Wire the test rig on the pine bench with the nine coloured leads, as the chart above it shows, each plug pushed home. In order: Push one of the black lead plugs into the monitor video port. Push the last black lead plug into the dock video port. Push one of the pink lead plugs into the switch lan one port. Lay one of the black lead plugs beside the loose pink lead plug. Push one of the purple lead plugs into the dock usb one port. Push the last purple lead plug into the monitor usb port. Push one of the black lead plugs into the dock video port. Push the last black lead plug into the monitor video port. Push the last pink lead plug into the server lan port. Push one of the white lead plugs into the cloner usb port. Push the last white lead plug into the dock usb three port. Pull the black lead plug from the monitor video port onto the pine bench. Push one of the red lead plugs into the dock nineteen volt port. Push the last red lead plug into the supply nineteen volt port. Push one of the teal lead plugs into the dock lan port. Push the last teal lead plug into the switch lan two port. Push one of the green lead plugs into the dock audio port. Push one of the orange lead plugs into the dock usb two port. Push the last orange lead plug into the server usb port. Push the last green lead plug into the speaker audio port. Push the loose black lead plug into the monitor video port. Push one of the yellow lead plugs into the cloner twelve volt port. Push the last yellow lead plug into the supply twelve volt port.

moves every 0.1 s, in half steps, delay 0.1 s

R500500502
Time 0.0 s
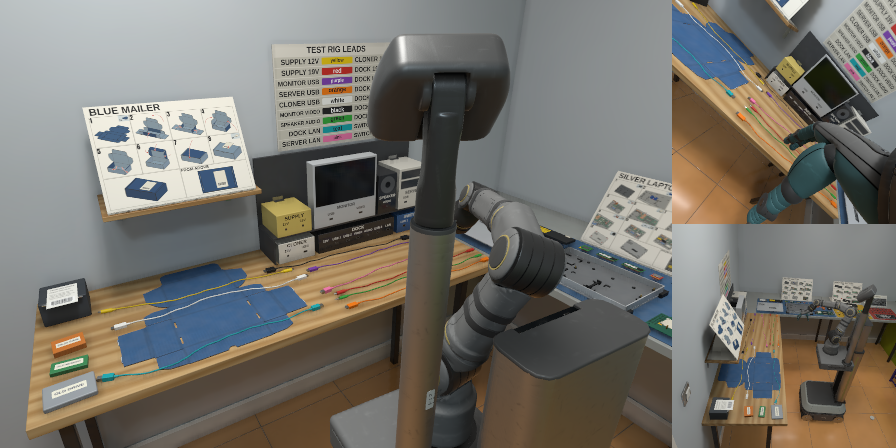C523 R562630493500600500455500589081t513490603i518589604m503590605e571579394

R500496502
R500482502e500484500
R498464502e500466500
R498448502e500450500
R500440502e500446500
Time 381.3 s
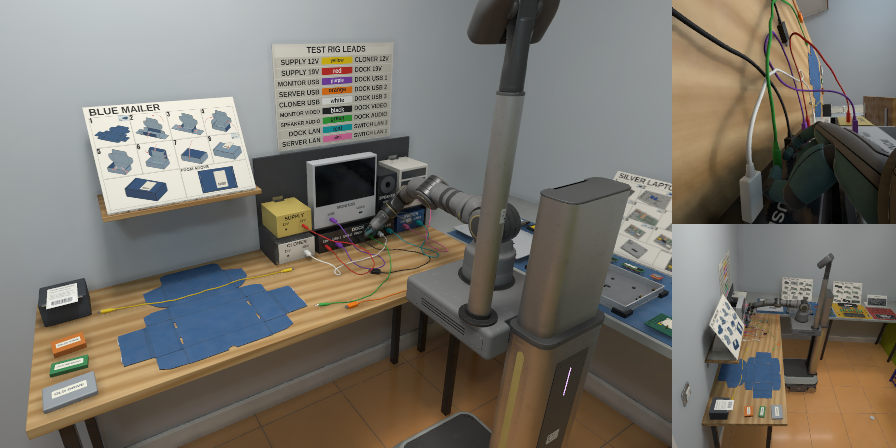C523 R531684640460584538431500427009t517524590i514555592m506538557e576614571

R502500500500502500500
R502500498500506500500m500499503
R502500498502510500500t499500500
R501500496502516502500
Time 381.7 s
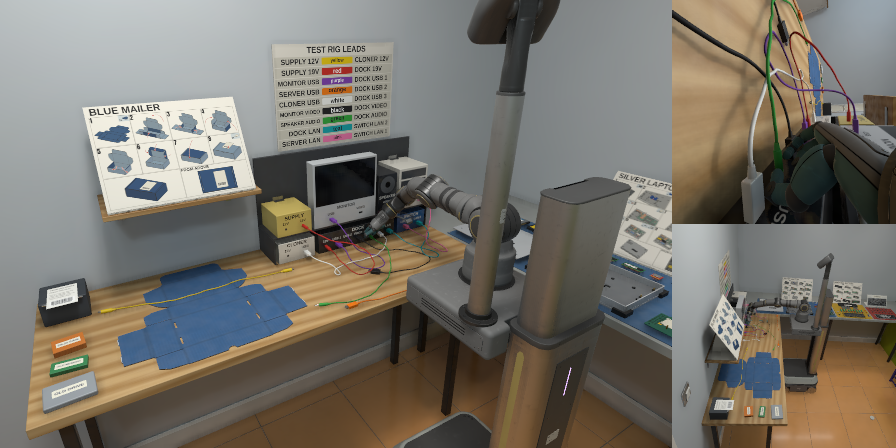C523 R532684640461584539429500429009t515524590i514555592m506537562e574612570

R505500493502520502500
R504502489502526502500
R506502489502526502500
R504502489502524502500
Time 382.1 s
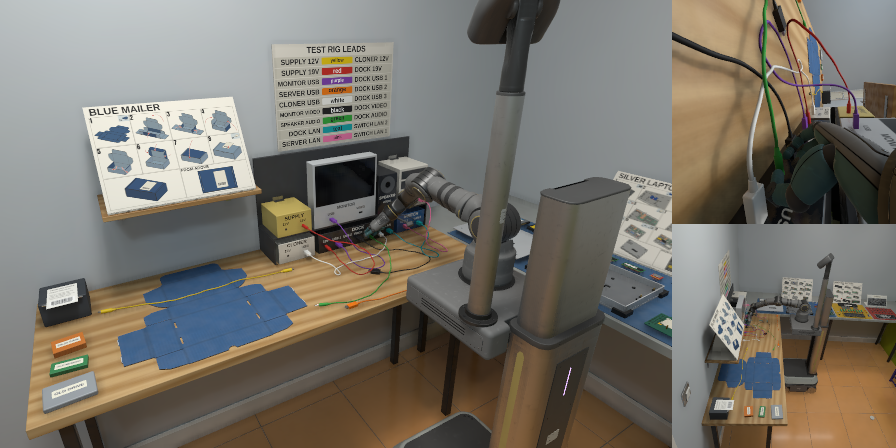C523 R532684638466583545420500440009t515524590i514555592m506536562e570605567

R503500493502518502500
R501500496500514500500
R502500498500508500500
R500500498500506500500
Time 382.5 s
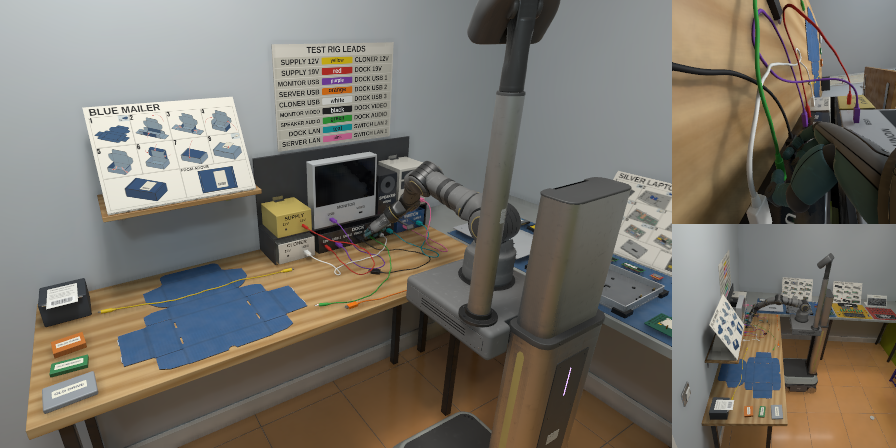C523 R533684637470582549415500448009t514524590i515554591m506536562e568601565

hold
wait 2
Rt500502500i500498500
Rt500505500i500496500
Ri500496500
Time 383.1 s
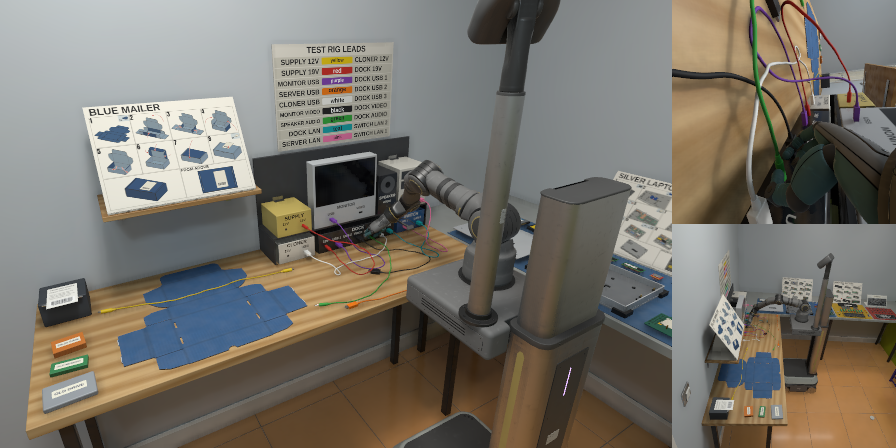C523 R533684637471582549414500449007t514525590i515553591m506536562e568601565

Ri500496500
Rt500497500i500495500
hold
Ri500495500
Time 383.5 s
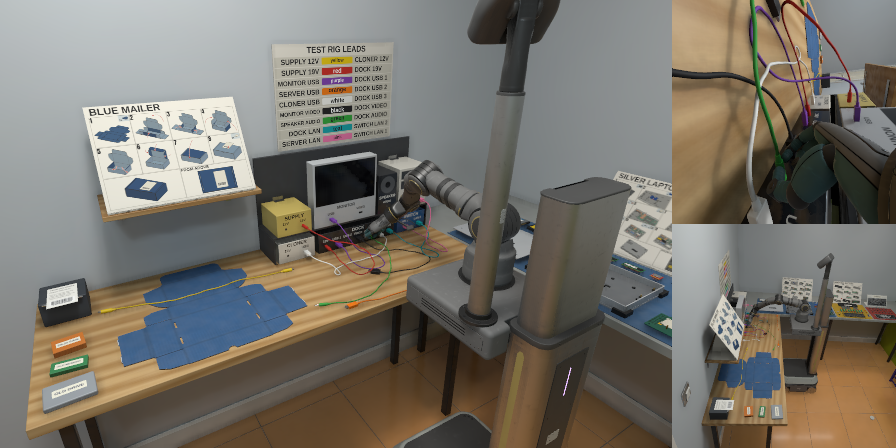C523 R533684637471582549414500449003t514527591i515548592m506536562e568601565

Ri501495500
Rt501504498i501497498
Rt501512495i502492494m500500498
Rt502517492i503488490m500500497
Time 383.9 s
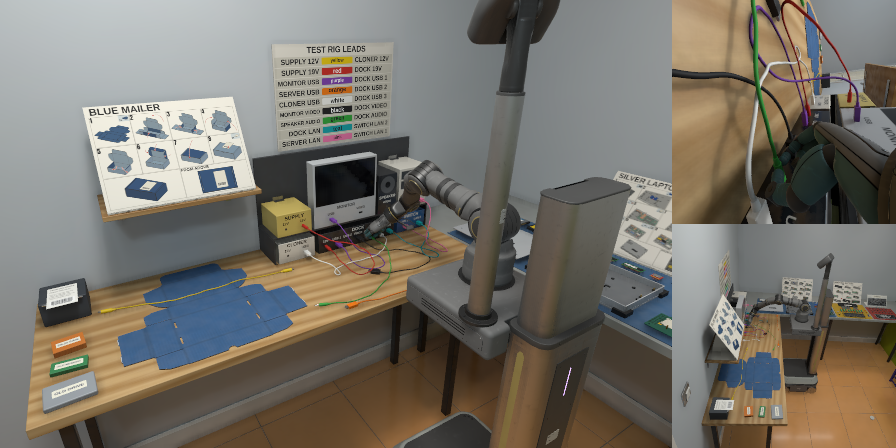C523 R533684637471582549414500449002t515526590i516544591m506536562e568601565

R502500500i503487490
Rt502517491i503485489m500500497
Rm500500497
hold
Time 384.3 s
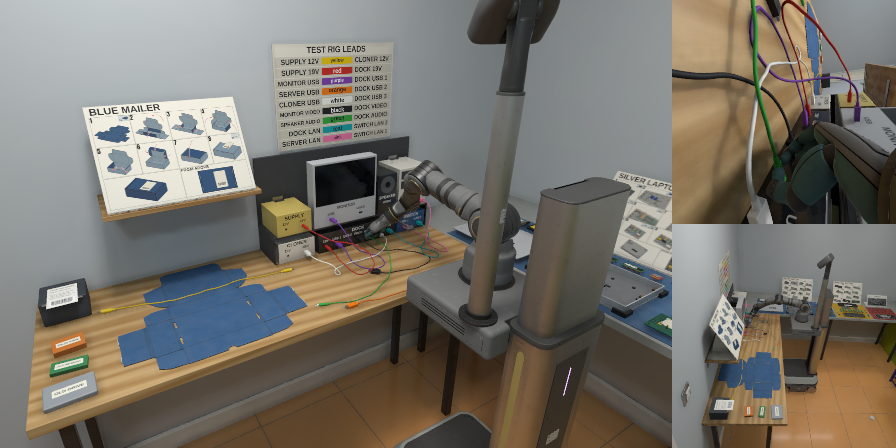C523 R533684637471582549414500449001t515527591i516545591m506537558e568601565

Ri503485489m500500497
hold
hold
R500500500500498500500t502519489i504483487m500501498
R500500502500496500500
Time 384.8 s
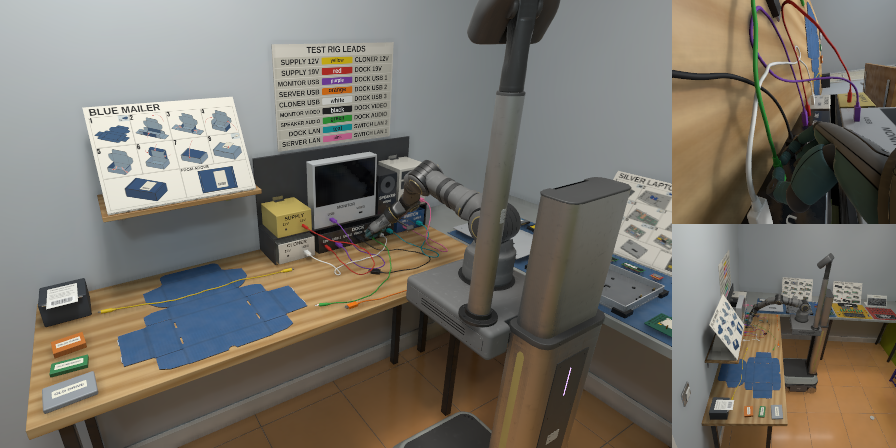C523 R533684637471582549414500449001t515527591i516545592m506537554e568601565

R501500504500494500500
R501498506500490500500t502521487i504482485
R499498508500488500500t503522486i505481484m500500499
R498498513500484500500
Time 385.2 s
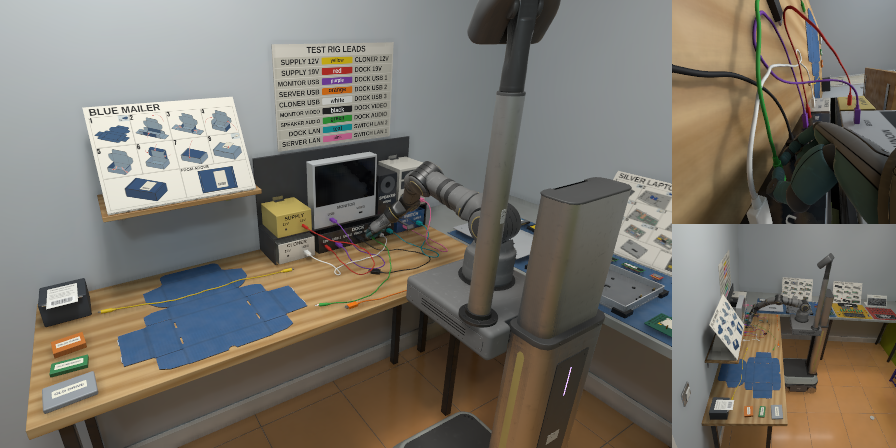C523 R533684637469582548417500445002t515527591i516545592m506538553e569602566

R496498513500486502500
R495500515500486502500
R495500515500490500500
R493502516502490500500
